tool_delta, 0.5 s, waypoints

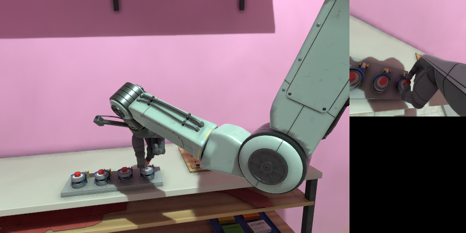R -96 316 686, 1 100 3, 28 -3 96, 5, tips 22 38 128, 24 72 131, 8 53 84, -13 50 74. Base. Camera 378, -1 23 97, 100 4 0

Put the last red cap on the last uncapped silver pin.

R499500514499500500498t500502499i500499500m500500501r500500500 B500500500
